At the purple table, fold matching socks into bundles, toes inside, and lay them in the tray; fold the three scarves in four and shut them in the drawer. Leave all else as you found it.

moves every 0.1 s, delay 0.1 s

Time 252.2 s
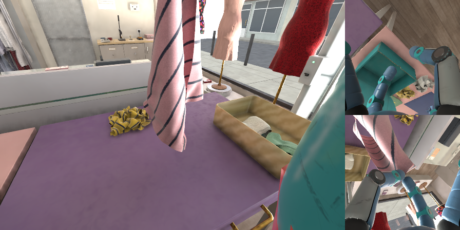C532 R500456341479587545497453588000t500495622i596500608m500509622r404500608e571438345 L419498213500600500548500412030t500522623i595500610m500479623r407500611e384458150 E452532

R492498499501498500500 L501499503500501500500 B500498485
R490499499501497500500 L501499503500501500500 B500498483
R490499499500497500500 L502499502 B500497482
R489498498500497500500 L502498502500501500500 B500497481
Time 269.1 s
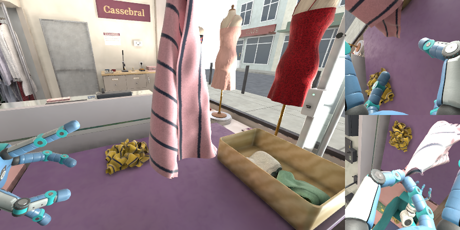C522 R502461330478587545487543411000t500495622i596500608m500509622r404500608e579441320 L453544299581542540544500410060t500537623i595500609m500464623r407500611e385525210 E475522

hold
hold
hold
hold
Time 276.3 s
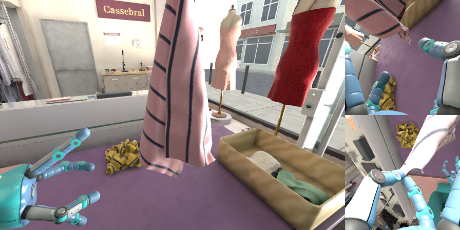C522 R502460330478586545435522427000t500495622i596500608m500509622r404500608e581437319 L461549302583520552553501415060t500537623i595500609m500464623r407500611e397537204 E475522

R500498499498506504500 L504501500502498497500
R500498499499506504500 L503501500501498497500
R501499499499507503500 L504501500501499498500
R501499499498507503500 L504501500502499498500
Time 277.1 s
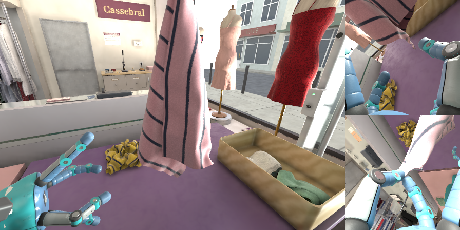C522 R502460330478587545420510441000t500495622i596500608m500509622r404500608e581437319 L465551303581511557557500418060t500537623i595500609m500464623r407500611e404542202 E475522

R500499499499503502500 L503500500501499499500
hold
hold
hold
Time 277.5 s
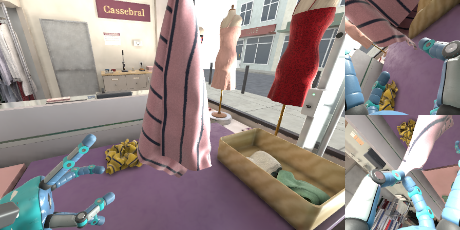C522 R502460330478587545416507446000t500495622i596500608m500509622r404500608e581437319 L466551303581509558558500419060t500537623i595500609m500464623r407500611e406543201 E475522

hold
hold
hold
hold
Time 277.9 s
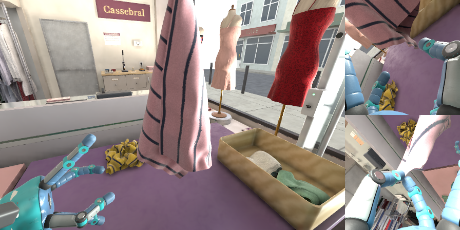C522 R502460330478587545416507446000t500495622i596500608m500509622r404500608e581437319 L466551303581509558558500419060t500537623i595500609m500464623r407500611e406543201 E475522

hold
hold
hold
hold
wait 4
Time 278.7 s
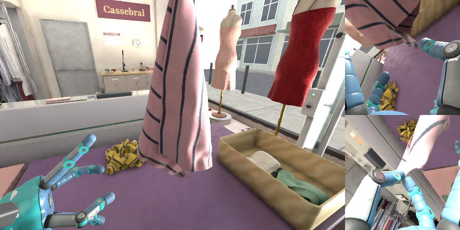C522 R502460330478587545416507446000t500495622i596500608m500509622r404500608e581437319 L466551303581509558558500419060t500537623i595500609m500464623r407500611e406543201 E475522

hold
hold
hold
hold
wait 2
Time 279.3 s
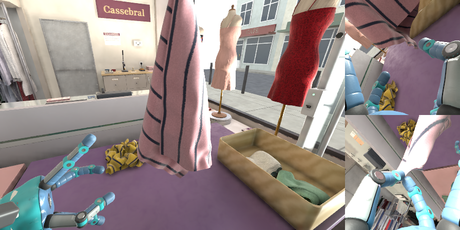C522 R502460330478587545416507446000t500495622i596500608m500509622r404500608e581437319 L466551303581509558558500419060t500537623i595500609m500464623r407500611e406543201 E475522

hold
hold
hold
hold
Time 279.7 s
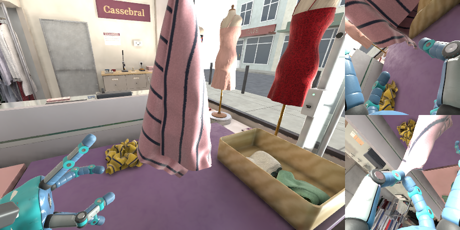C522 R502460330478587545416507446000t500495622i596500608m500509622r404500608e581437319 L466551303581509558558500419060t500537623i595500609m500464623r407500611e406543201 E475522

hold
hold
hold
L504497502t500492500i501500499m500508500
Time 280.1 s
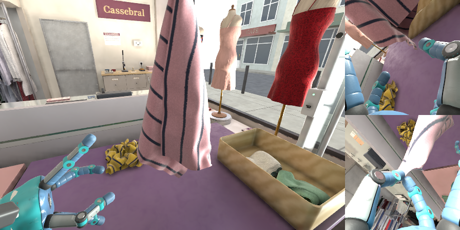C522 R502460330478587545416507446000t500495622i596500608m500509622r404500608e581437319 L466551303581509558558500419060t500537623i595500609m500464623r407500611e406543201 E475522

L509496505t500488500m500512500
L511496506t500490500m500509500
L511496506t500493498i501500499m500511497r498500498
L510496505t500497500m500503500r497500497
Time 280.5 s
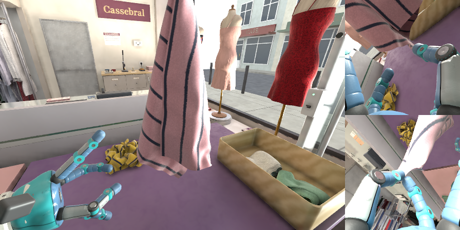C522 R502460330478587545416507446000t500495622i596500608m500509622r404500608e581437319 L469550305581509558558500419039t500526623i595500610m500473623r407500611e408543204 E475522

L510496505t500494498i501500499m500509497r498500498
L511496506t500488495i499500501m500516493r500500499
L511496506t500498500i502500498m500502500r497500497
L511496505t500504502i503500497m500494503r497500497
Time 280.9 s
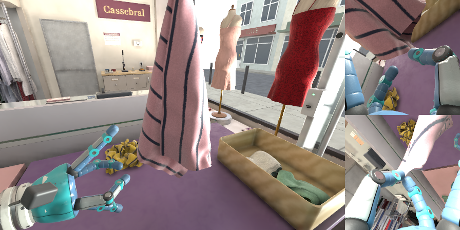C522 R502460330478587545416507446000t500495622i596500608m500509622r404500608e581437319 L474549308581509558558501419018t500517620i594500611m500485619r409500613e409543207 E475522

L510496505i503500497r496500497
L510496505i503500497
L510496506i502500498
L511496506r497500497
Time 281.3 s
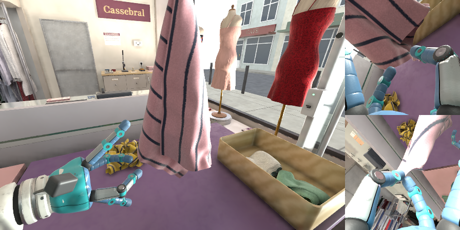C522 R502460330478587545416507446000t500495622i596500608m500509622r404500608e581437319 L478548311581509558558501419033t500523623i594500611m500477623r407500611e411543211 E475522

L511496505r497500497
L510496505
L509496505i502500498r498500498
L506497503
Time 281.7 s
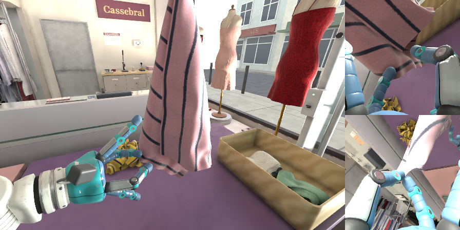C522 R502460330478587545416507446000t500495622i596500608m500509622r404500608e581437319 L483547313581509558558501419033t500523623i593500611m500477623r406500611e414542214 E475522

hold
Li502500498r498500498
hold
Lr498500498
Li502500498r498500498
Lr496500496
Li502500498
L501499499t500504500m500497500
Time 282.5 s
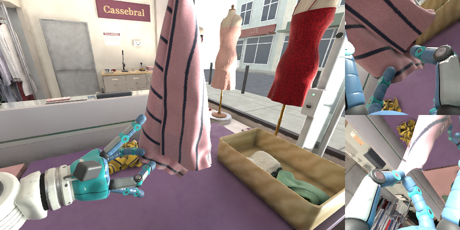C522 R502460330478587545416507446000t500495622i596500608m500509622r404500608e581437319 L484547314581509558558500419033t500523623i591500613m500477623r408500613e414542215 E475522

L502499501500503500500
L504499503500507500500t500503500
L504499504500508500500
L504499504500509500500m500499500
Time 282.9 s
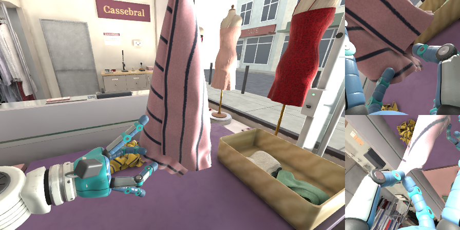C522 R502460330478587545416507446000t500495622i596500608m500509622r404500608e581437319 L485547315585509553553500415039t500527623i590500614m500474623r408500612e415541218 E475522

L505499503499509500500
L505498503499508500500
L504498504500508500500
L504499503500508500500
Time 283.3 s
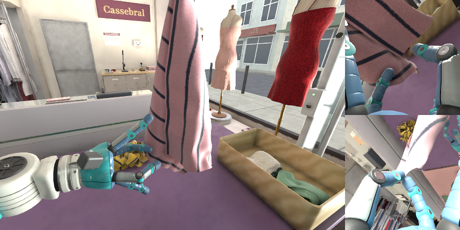C522 R502460330478587545416507446000t500495622i596500608m500509622r404500608e581437319 L487547316591509541541500409040t500527623i590500614m500473623r408500612e417539224 E475522

L505499502500506500500
L506499503
L506499502500501500500
L506499502500501500500
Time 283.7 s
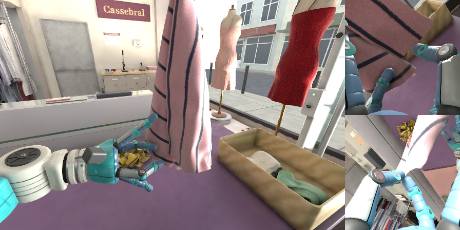C522 R502460330478587545416507446000t500495622i596500608m500509622r404500608e581437319 L489547318593509535535500406040t500527623i590500614m500473623r408500612e419536230 E475522

L506499503
L506499503500501500500
L506498502
L505498502500501500500
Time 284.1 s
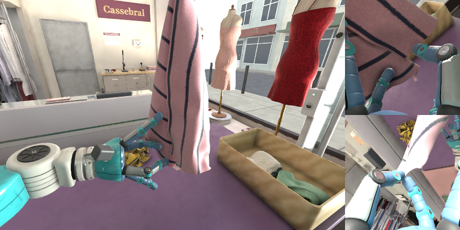C522 R502460330478587545416507446000t500495622i596500608m500509622r404500608e581437319 L492547319594508533533500406040t500527623i590500614m500473623r408500612e421535232 E475522

L505499502500502501500
L506499503
L506499503500501500500
L506499502
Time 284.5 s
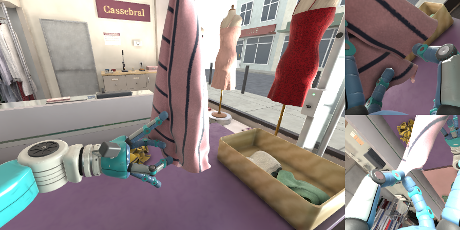C522 R502460330478587545416507446000t500495622i596500608m500509622r404500608e581437319 L494547320595509531531500405040t500527623i590500614m500473623r408500612e423534234 E475522

hold
hold
hold
hold
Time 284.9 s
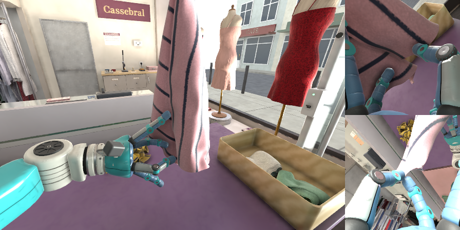C522 R502460330478587545416507446000t500495622i596500608m500509622r404500608e581437319 L495547321595509531531500405040t500527623i590500614m500473623r408500612e424533236 E475522

hold
hold
hold
hold
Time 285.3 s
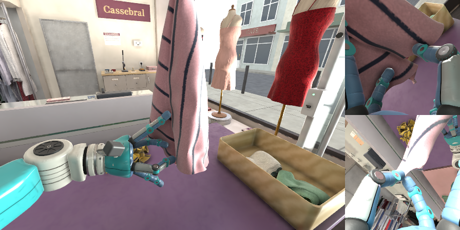C522 R502460330478587545416507446000t500495622i596500608m500509622r404500608e581437319 L495547321595509531531500405040t500527623i590500614m500473623r408500612e424533236 E475522

L489498492500499502500
L477498484499497504500e472505482
L472498481498496504500
L472497481498497504500
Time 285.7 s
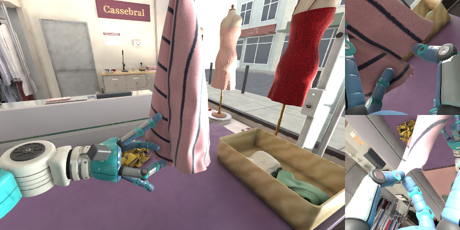C522 R502460330478587545416507446000t500495622i596500608m500509622r404500608e581437319 L489547317593513534534500406040t500527623i590500614m500473623r408500612e418535231 E475522

L473498481498497504500
L473498482499496504500
L473498482499496504500
R500498499500501500500 L473497481498497505500
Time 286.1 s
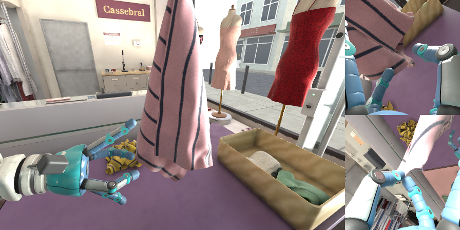C522 R502461330478587545416507446000t500495622i596500608m500509622r404500608e581437319 L476547309590520538539500408040t500527623i590500614m500473623r408500612e406536221 E475522

R500499499 L473496480498497506500
R498499498500503501500 L473496479498498507500
R495498497499507504500 L473493475497500510500e466481482
R492498496498510506500 L472489471495501515500e461473484
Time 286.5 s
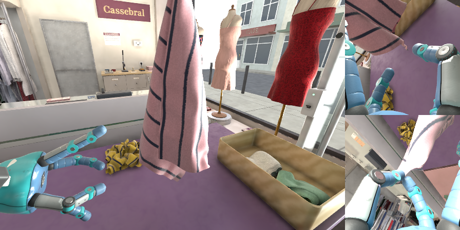C522 R501461330479587545414506449000t500495622i596500608m500509622r404500608e580437319 L464546300586530541543501410040t500527623i590500614m500473623r408500612e395533211 E475522

R490499495497511506500 L472488470495502517500e464470486
R490499495497511506500 L473489469495502516500
R491498495497512506500 L473488468494502516500
R491498494497512506500 L473488469494503517500
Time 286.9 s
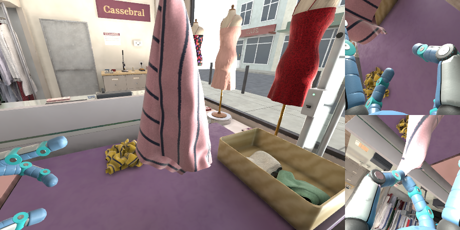C522 R497460328478587545407495464000t500495622i596500608m500509622r404500608e576436319 L451542287577553536540504408040t500527623i590500614m500473623r408500612e379520204 E475522

R490499494497512506500 L472488469495503517500
R490499496497511506500 L473488469495502516500
R490499495497511506500e491495499 L473488469494502516500
R491499495497512506500 L473488469494503517500
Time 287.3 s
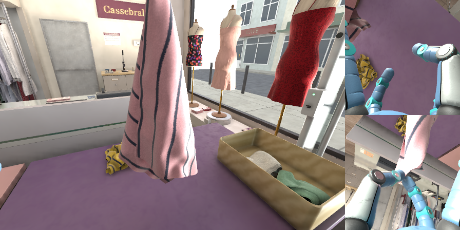C522 R492460326478587545403485482000t500495622i596500608m500509622r404500608e571436320 L439538273561574528535506407040t500527623i590500614m500473623r408500612e369506197 E475522

R491498495498512506500 L473488469495503517500
R490498495498512506500 L473489469495502517500
R490498495497511506500 L473489469494502516500
R491499495497510506500 L475489471494502515500
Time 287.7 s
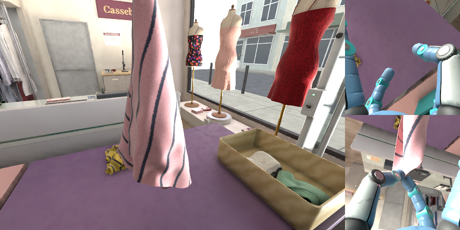C522 R488461324479587545403476501000t500495622i596500608m500509622r404500608e567434319 L426534259541589519530507405040t500527623i590500614m500473623r408500612e363491190 E475522

R495499497499507504500 L486493482497501510500
L496497494
R501498500500500500500
L500499500
